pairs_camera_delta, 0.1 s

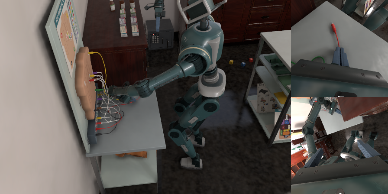R 80 -452 1740, -6 99 11, 6 -11 99, 110. L -81 19 1851, 61 27 74, 52 58 -63, 2. Base. Camera 2028, -4 -73 -68

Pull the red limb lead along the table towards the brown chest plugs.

R: position x=+0 y=+0 z=+0 | L: position x=+4 y=+20 z=-20 rotation rx=+0.0 ry=+0.1 rz=-0.1 grip=-1 | base forward=+0 left=+0 turn_left=+0.0
